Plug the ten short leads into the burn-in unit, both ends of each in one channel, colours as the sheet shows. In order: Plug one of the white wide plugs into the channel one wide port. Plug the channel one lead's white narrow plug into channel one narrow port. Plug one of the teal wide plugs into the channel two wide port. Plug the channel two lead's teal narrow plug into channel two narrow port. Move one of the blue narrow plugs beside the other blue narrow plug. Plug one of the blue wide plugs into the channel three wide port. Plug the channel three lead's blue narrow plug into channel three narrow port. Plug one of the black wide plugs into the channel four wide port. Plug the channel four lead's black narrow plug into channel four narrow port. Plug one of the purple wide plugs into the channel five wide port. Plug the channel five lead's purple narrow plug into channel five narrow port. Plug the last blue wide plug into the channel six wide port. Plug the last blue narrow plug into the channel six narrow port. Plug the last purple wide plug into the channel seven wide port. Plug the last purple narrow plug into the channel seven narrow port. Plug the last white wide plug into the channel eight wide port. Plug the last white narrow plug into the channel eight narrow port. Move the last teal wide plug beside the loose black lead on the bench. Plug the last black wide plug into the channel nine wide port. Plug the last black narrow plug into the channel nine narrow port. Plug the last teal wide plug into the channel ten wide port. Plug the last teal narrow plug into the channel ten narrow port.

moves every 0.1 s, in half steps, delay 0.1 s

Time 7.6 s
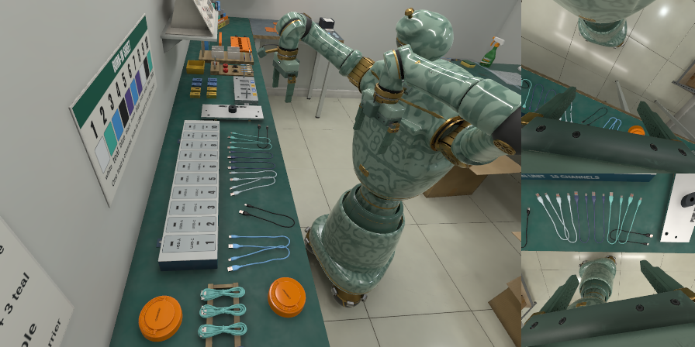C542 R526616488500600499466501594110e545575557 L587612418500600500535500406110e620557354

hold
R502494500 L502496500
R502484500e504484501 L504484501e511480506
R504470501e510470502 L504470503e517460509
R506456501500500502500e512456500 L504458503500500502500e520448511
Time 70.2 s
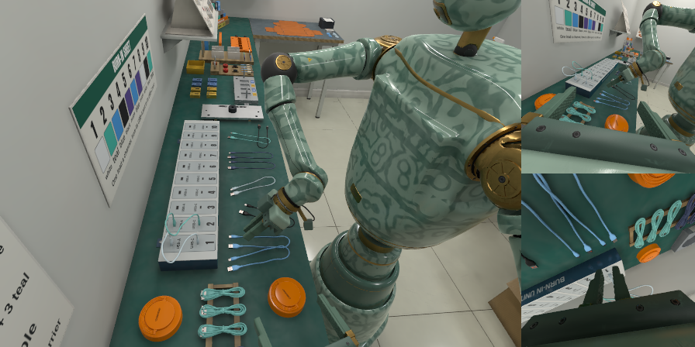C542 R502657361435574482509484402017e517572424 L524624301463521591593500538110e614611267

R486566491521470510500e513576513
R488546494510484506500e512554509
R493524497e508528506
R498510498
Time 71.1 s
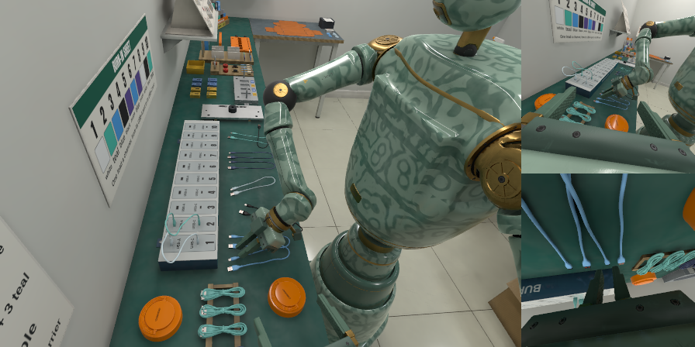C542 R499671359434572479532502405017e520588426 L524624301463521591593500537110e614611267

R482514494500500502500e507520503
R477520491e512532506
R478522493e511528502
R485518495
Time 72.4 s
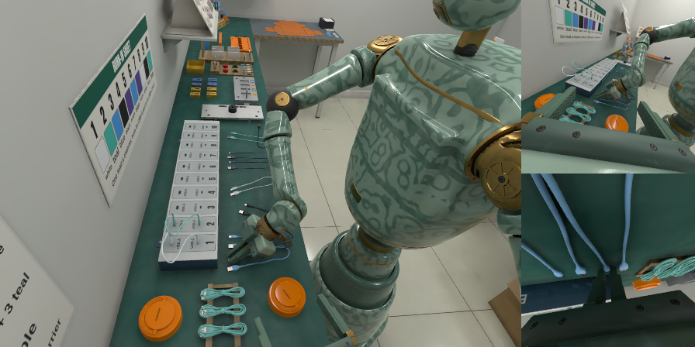C542 R493677357434572480532503405009e523594426 L524624301463521591593500537110e614611267

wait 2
R501480504500502500500
R501462512500506498500
R500452535501522496500
R499454558501540496500
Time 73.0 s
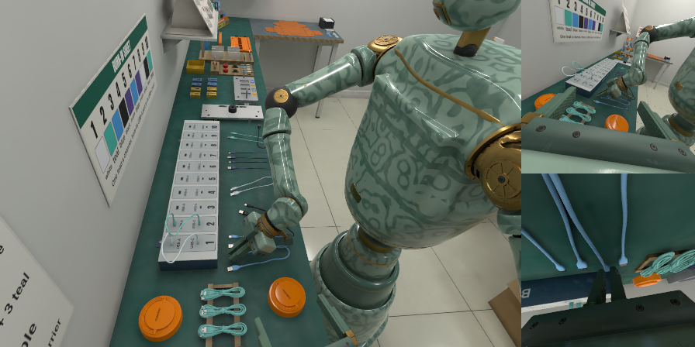C542 R493672359434573482529502404009e520591428 L524624301463521591593500537110e614611267

R499468576501554496500
R501486584503562497500
R503500587504564501500e504514509
R503510585503560503500e505516505
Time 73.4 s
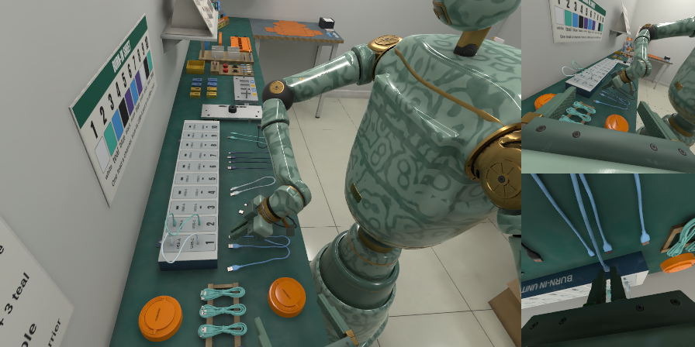C542 R493667372433574504497502400009e520591432 L524624301463521591593500537110e614611267

R502530563501544506500
R501550539501528504500
R502546516
R501530504
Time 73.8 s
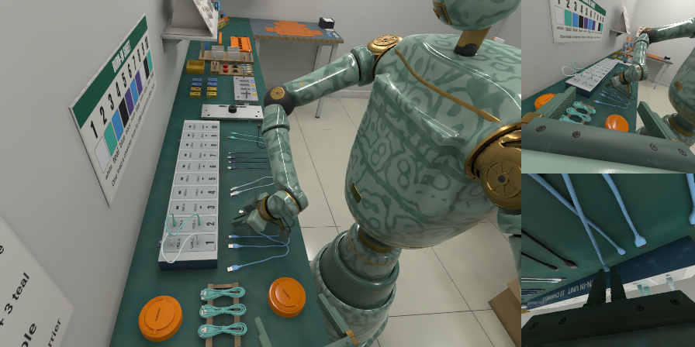C542 R494672386436572526465502406009e522596433 L524624301463521591593500537110e614611267

R502514500500500500500
hold
R500500502
hold
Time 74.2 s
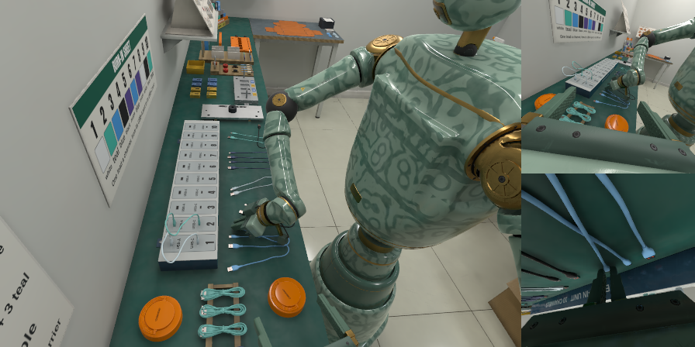C542 R494677386436572527464502407009e523598432 L524624301463521591593500537110e614611267

hold
hold
R500500500500500500514
hold
hold
